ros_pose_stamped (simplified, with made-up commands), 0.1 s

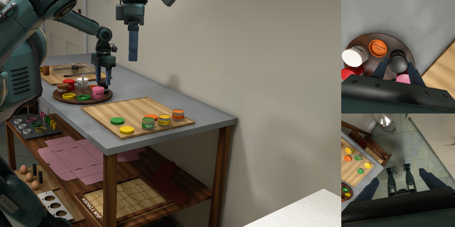R 413 -55 1168, 0 0 -100, 0 -100 0, 110. L 282 637 887, -1 0 -100, 73 -68 -1, 51. Base. Camera 416 -1039 1368, 10 93 -35, 99 -8 6
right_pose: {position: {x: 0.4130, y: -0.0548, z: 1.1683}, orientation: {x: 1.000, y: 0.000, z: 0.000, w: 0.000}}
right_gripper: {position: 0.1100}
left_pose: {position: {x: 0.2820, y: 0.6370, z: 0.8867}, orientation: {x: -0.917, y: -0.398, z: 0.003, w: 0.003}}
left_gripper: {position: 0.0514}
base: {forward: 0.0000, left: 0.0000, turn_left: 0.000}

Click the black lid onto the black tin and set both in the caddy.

right_pose: {position: {x: 0.4130, y: -0.0549, z: 1.1682}, orientation: {x: 1.000, y: 0.000, z: 0.000, w: 0.000}}
left_pose: {position: {x: 0.2820, y: 0.6369, z: 0.8767}, orientation: {x: -0.917, y: -0.398, z: 0.003, w: 0.003}}
left_gripper: {position: 0.0391}
base: {forward: -0.0001, left: 0.0000, turn_left: 0.000}
